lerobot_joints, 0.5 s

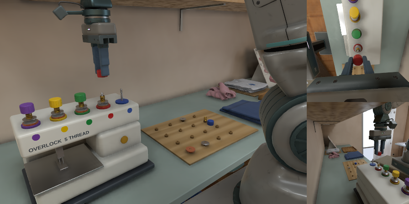R joints -36 15 -23 100 7 65 96, 505 138 311, 0 0 -100, 100 8 0, 27. Torso joints 537. Base. Camera -44 329 418, 79 -51 -34, -55 -83 -2
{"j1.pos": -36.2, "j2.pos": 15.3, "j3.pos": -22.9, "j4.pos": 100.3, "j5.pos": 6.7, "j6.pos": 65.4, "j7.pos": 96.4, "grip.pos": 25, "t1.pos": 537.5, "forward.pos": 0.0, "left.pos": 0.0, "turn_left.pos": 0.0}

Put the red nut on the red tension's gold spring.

{"j1.pos": -36.5, "j2.pos": 15.9, "j3.pos": -22.5, "j4.pos": 100.6, "j5.pos": 7.0, "j6.pos": 64.6, "j7.pos": 96.9, "grip.pos": 17, "t1.pos": 537.4, "forward.pos": -0.1, "left.pos": 0.0, "turn_left.pos": 0.0}
